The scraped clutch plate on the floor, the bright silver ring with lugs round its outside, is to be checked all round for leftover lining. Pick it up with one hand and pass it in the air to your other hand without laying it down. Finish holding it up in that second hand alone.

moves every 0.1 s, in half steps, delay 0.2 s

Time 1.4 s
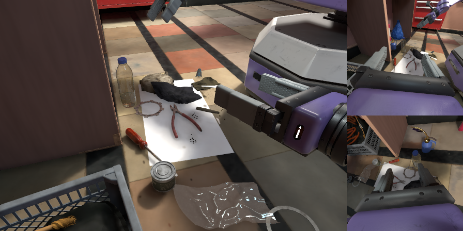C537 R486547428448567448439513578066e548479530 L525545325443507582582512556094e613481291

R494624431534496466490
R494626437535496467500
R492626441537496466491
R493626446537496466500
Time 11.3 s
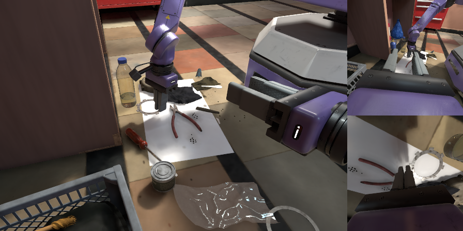C537 R488608400492600496427497569007e520496458 L524546326444509582582511556040e613481291

L500500500
hold
R500500500500500500531
R497502503502504499500
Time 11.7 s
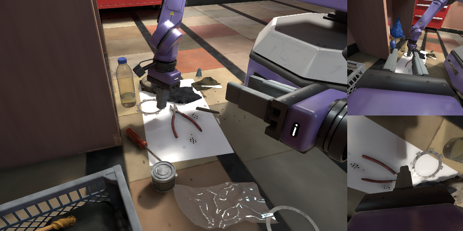C537 R488606400490599495425496566000e520494459 L524546326444510582583510556040e613480291

R492504506502512496527
R486510512503522492500
R482518516502534487500
R482524516504538486500
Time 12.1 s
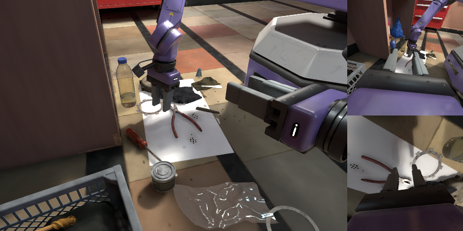C537 R488606400490599495426496568037e520495458 L524546326444510582583510556040e613480291

R485530513504540486500
R489530509504530489500
R492530506502518493500
R495526504
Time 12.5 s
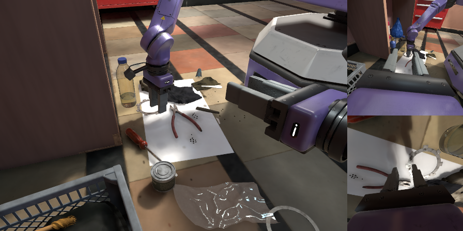C537 R485610403497600499441499581037e520500458 L524546326444510582583510556040e613480291

R498522501502504499500
hold
R500508500
hold
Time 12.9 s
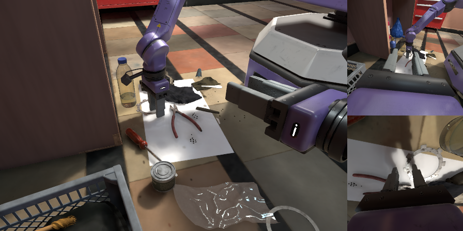C537 R484614403500600500448500585037e521505456 L524546326444510582583510556040e613480291

hold
hold
R500504500500500500496
hold
R500504500500500500496
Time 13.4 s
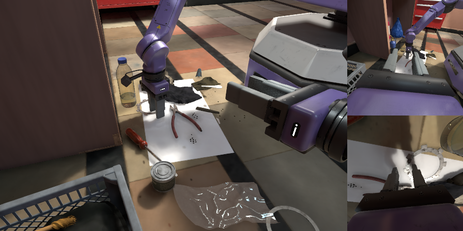C537 R484615403500600500448500585037e522506455 L524546326444510582583510556040e613480291

hold
R501504502500500500496
hold
R501504502500500500496
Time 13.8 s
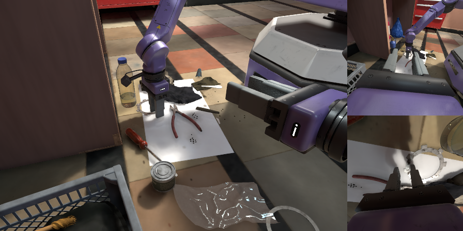C537 R484615403500600500448500586029e522506455 L524546326444510582583510556040e613480291

hold
R501504502500500500496
hold
R500504503500500500496
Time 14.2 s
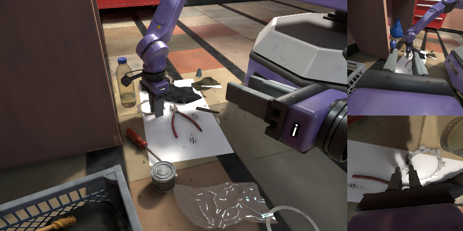C537 R484615403500600500448500586022e522506456 L524546326444510582583510556040e613480291

hold
R500504500500500500496
hold
hold
R501502502
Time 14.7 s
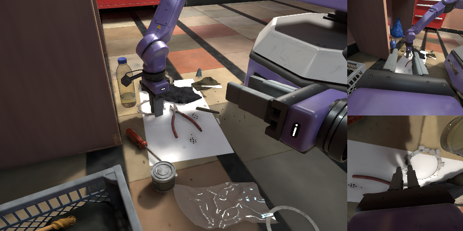C537 R484615403500600500448500586016e522506456 L524546326444510582583510556040e613480291

R501500502
hold
R498498501
hold
hold
R500498500
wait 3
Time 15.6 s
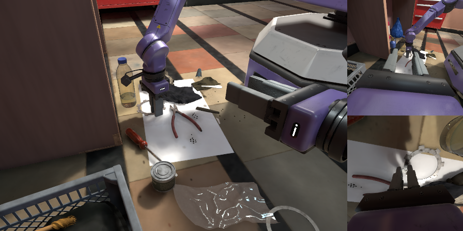C537 R484615403500600500448500586016e521506456 L524546326444510582583510556040e613480291

R500500500500500500504
R500498500
hold
R500496500
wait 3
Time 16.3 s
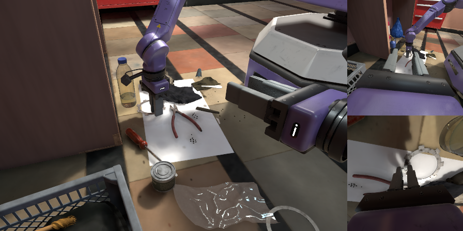C537 R484614403500600500448500586016e521505456 L524546326444510582583510556040e613480291

R500500500500498500490
R500498500
hold
R500496500
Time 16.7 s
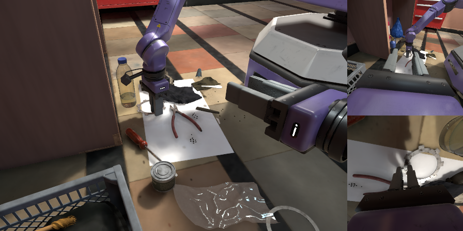C537 R484614403500600500448500585016e521505456 L524546326444510582583510556040e613480291

hold
hold
R500498500500500500495
hold
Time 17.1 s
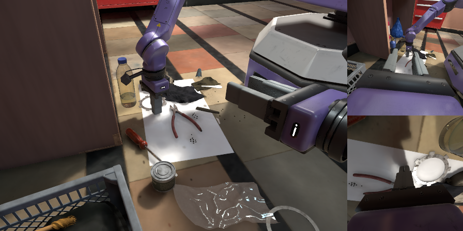C537 R484614403500600500448500585002e521505456 L524546326444510582583510556040e613480291

hold
R500496503500494500523
R501492507500488500530
R503486516500476500500
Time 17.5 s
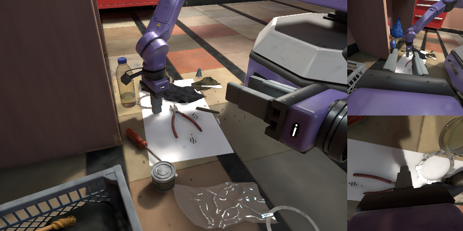C537 R484613403500600500447500585000e521505456 L524546326444510582583510556040e613480291

R505486525500468500504
R506488532500460500500
R507492536500458500500
R507496539500458500500
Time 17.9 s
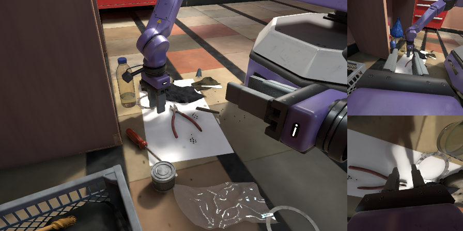C537 R485611406500600500437500577034e520502459 L524546326444510582583510556040e613480291

R508502538500458500500
R509506535500460500500
R507508533500464500500
R506514526500474500500
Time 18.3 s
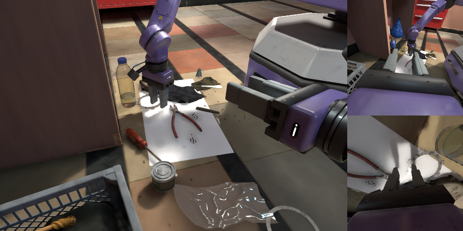C537 R486611412500600500420500560034e519500464 L524546326444510582583510556040e613480291

R504518520
R503520513502494499500
R501516507
hold
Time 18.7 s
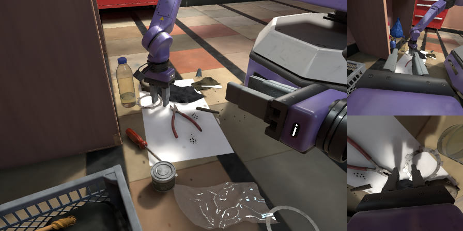C537 R487613416500600500412500548034e519500468 L524546326444510582583510556040e613480291

hold
hold
R502502499500500500497
hold
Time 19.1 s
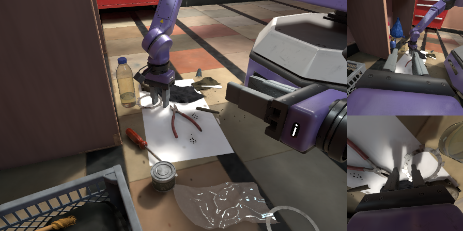C537 R487615417500600500412500548034e519501467 L524546326444510582583510556040e613480291

R500502500500500500497
hold
R500502500500500500497
hold
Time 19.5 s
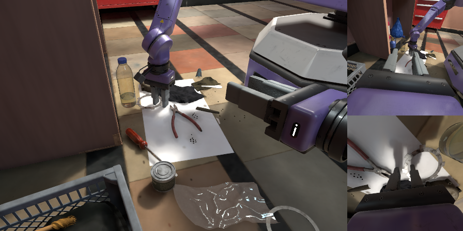C537 R487615417500600500412500548028e519501467 L524546326444510582583510556040e613480291

R500502500500500500497
hold
R500502500500500500497
hold
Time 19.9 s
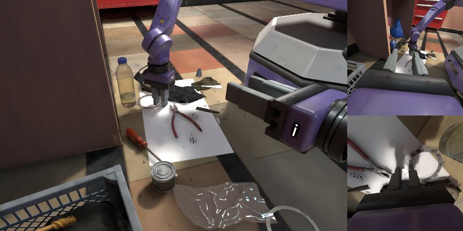C537 R487615417500600500412500548022e519501467 L524546326444510582583510556040e613480291

R500502500500500500497
hold
R500502500500500500497
hold
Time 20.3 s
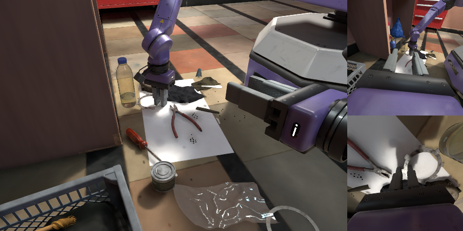C537 R487615417500600500412500548016e519501467 L524546326444510582583510556040e613480291

R500502500500500500497
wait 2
R499500493500510500500
R497500484500520500500
R496498474498528501500
R496498467498532501500
R496500464500534500500
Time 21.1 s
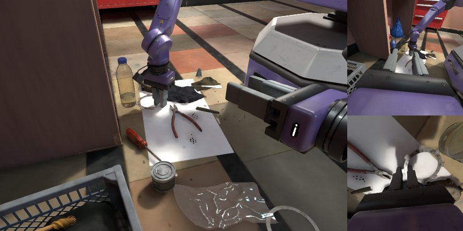C537 R487615415500600500415500553016e519501467 L524546326444510582583510556040e613480291

R493500461500536500500
R492500460500538500500
R492500457500538500500
R489498457500538500500
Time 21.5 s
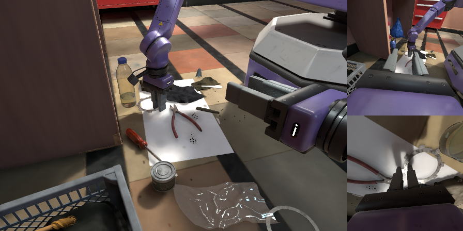C537 R486615410500600500427500568016e520503462 L524546326444510582583510556040e613480291

R488498455500538500500
R486500456500538500497
R486500456498536501500
R486500459500534503500
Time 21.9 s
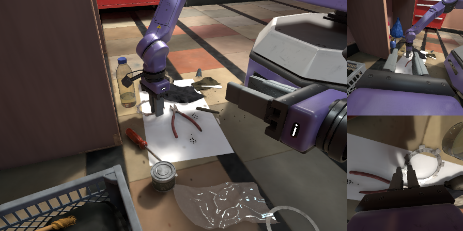C537 R484615403500600500443500582016e521506456 L524546326444510582583510556040e613480291

R486500462500532503500
R487500464500532500500
R486500468500530500500
R487500472500526500500
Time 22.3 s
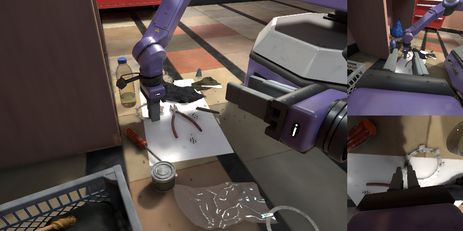C537 R482615396500600500461500592016e524510450 L524546326444510582583510556040e613480291

R488500476500522500500
R490498479500520500500
R494498484500516500500
R497500490500512500500
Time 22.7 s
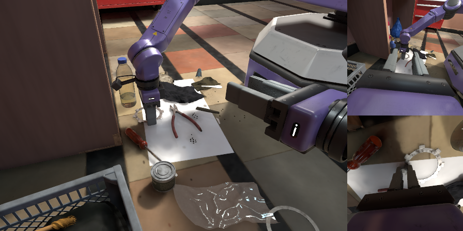C537 R480615391500600500475500597016e528515444 L524546326444510582583510556040e613480291

hold
hold
hold
hold
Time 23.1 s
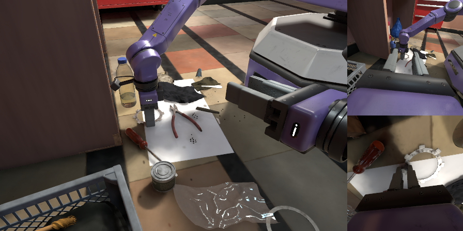C537 R479615390500600500481500598016e531518440 L524546326444510582583510556040e613480291

R500500500500500500516
hold
hold
hold
R500498500500498500513
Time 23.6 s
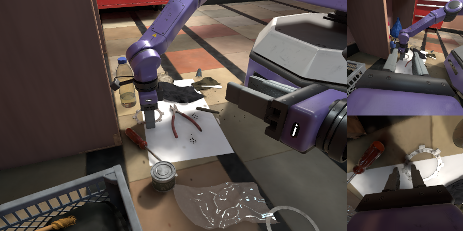C537 R479615390500600500481500598032e531518440 L524546326444510582583510556040e613480291

R501490504
R506482513500500503540
R516476531500500503540
R529478549500500500518
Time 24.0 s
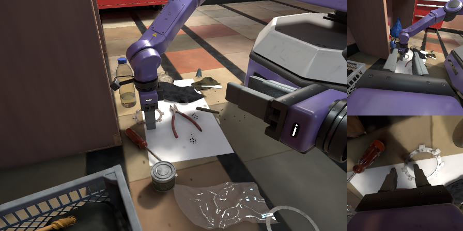C537 R479614390500600500481500598060e531517441 L524546326444510582583510556040e613480291

R536486561e459430569
R539498561499500498500
R532508547
R520512530
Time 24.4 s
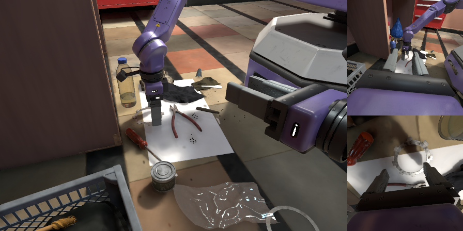C537 R483611397499600500480500598094e523507451 L524546326444510582583510556040e613480291

R510510515
R504506507
hold
hold
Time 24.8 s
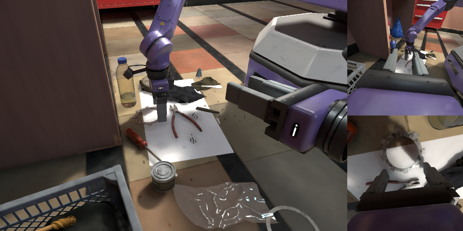C537 R487613402499600500481500598094e521503456 L524546326444510582583510556040e613480291

hold
R502504499500502500500
R502508499502504499500
R502512499
R502512499
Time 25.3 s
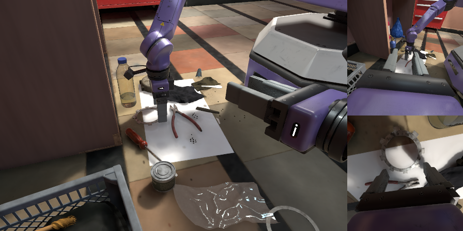C537 R487613403500600500481500598094e521503456 L524546326444510582583510556040e613480291

hold
hold
hold
R500502500500500500494
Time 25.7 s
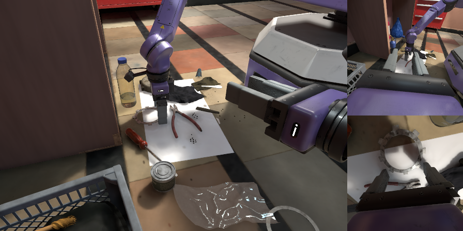C537 R487615402500600500482500598094e521505455 L524546326444510582583510556040e613480291

hold
R500502500500500500494
hold
R500502500500502500494
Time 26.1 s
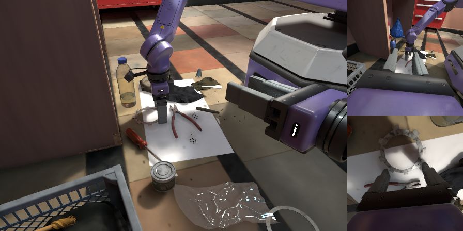C537 R487615402500600500482500598083e521505455 L524546326444510582583510556040e613480291

hold
R500502500500500500494
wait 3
R501498502
R501496502
R500494500
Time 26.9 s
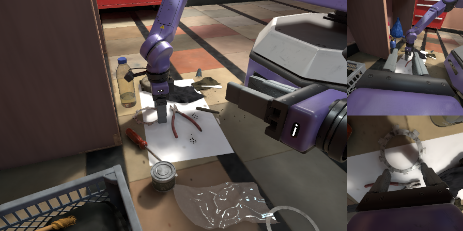C537 R487615402500600500483500598082e521505455 L524546326444510582583510556040e613480291

R499490498
hold
hold
hold
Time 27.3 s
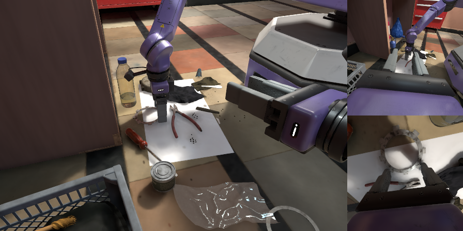C537 R487614402500600500482500598082e521504456 L524546326444510582583510556040e613480291

hold
R500494500500500500507
R500486500
R497474500
R497464497
R492458494
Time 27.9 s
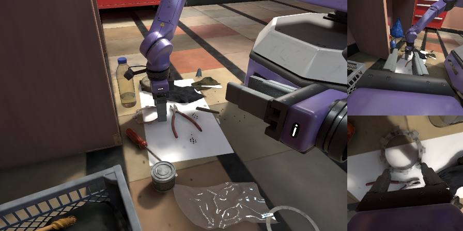C537 R487613402500600500483500598082e521503456 L524546326444510582583510556040e613480291

R492456491500500500497
R488460489
R492472491500500500497
hold
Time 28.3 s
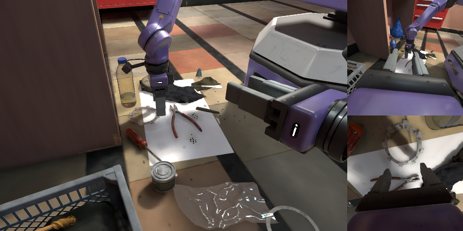C537 R486607401500600500482500598076e520499457 L524546326444510582583510556040e613480291

R499496498500500500497
hold
R500500500500500500497
hold
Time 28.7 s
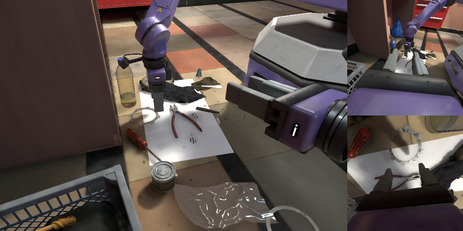C537 R485603400500600500483500598070e520497457 L524546326444510582583510556040e613480291

R500500500500500500497
hold
R500500500500500500497
hold
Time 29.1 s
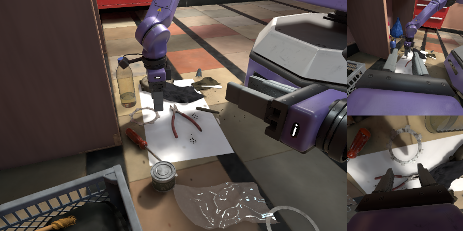C537 R485603400500600500483500598064e520497457 L524546326444510582583510556040e613480291

R500500500500500500497
hold
R500500500500500500497
hold
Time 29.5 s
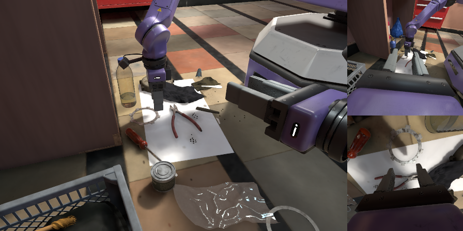C537 R485603400500600500483500598058e520497457 L524546326444510582583510556040e613480291

R500500500500500500497
hold
R500498500500500500497
hold
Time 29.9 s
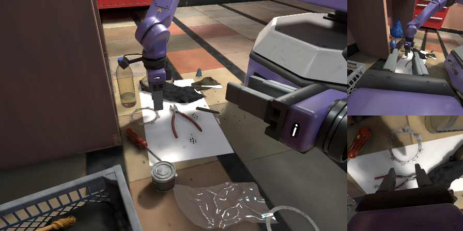C537 R485603400500600500483500598052e520497457 L524546326444510582583510556040e613480291

R500498500500500500497
R500500500
R500500500500500500497
hold
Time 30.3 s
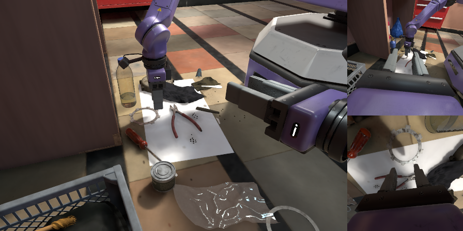C537 R485603400500600500483500598046e520497457 L524546326444510582583510556040e613480291

R500500500500500500497
hold
R500500500500500500497
hold
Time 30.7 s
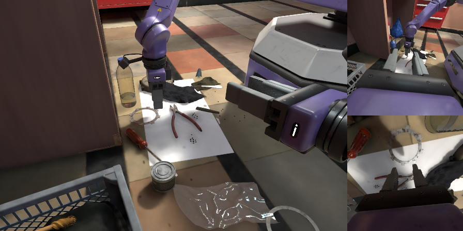C537 R485603400500600500483500598040e520497457 L524546326444510582583510556040e613480291

R500500500500500500497
hold
R500500500500500500497
hold
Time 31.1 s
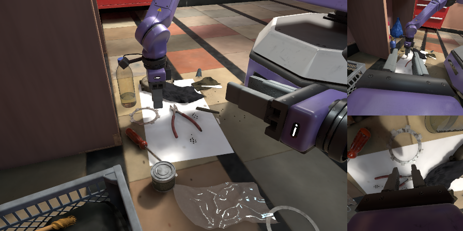C537 R485603400500600500483500598034e520497457 L524546326444510582583510556040e613480291

R500500500500500500497
hold
R500500500500500500497
hold
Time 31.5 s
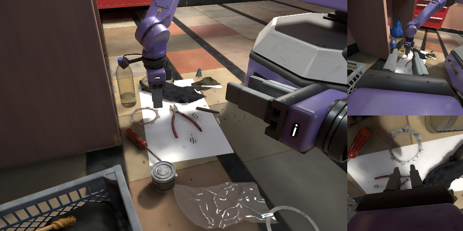C537 R485603400500600500483500598028e520497457 L524546326444510582583510556040e613480291

R500500500500500500497
hold
R500500500500500500497
hold
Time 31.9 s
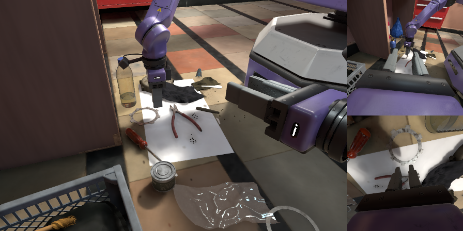C537 R485603400500600500483500598022e520497457 L524546326444510582583510556040e613480291

R500500500500500500497
hold
R500498500500500500497
hold
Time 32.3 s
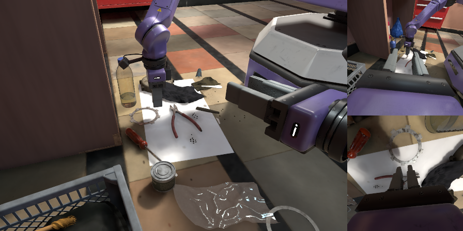C537 R485603400500600500483500598016e520497457 L524546326444510582583510556040e613480291

R500498500500500500497
R500500500
R500500500500500500497
hold
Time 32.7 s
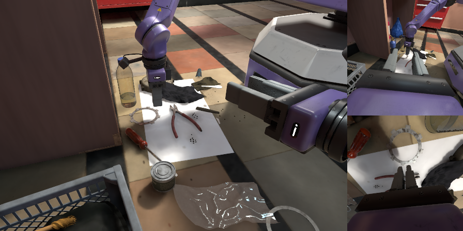C537 R485603400500600500483500598010e520497457 L524546326444510582583510556040e613480291

R500500500500500500540
R498502504500494500540
R497506508500486500540
R492512515500474500540
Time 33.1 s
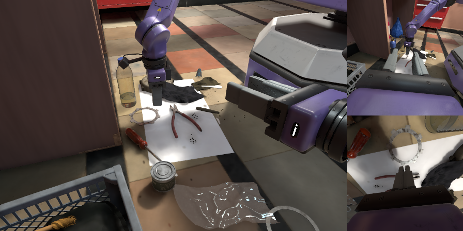C537 R485603400500600500483500598016e520497457 L524546326444510582583510556040e613480291

R488518520500464500540
R488524523500456500513
R488528523500454500500
R491530518500454500500
